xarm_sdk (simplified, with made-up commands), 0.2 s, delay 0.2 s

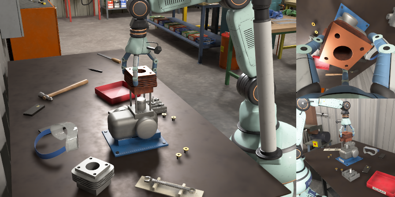R 382 208 273, 2 0 -100, 75 67 1, 117, tips 0 -63 148, 61 32 148, -60 32 148. Base. Camera -62 1305 711, 32 -85 -41, -94 -35 0
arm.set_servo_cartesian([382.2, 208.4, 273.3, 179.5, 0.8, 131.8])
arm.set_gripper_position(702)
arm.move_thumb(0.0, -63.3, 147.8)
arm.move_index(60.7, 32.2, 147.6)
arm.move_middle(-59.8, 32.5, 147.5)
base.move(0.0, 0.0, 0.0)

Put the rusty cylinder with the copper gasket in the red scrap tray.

arm.set_servo_cartesian([381.7, 207.5, 325.4, 179.9, 0.4, 131.9])
arm.set_gripper_position(614)
arm.move_thumb(0.0, -30.0, 144.4)
arm.move_index(12.0, 7.1, 141.2)
arm.move_middle(-11.7, 7.3, 141.3)
base.move(-0.1, 0.0, 0.0)
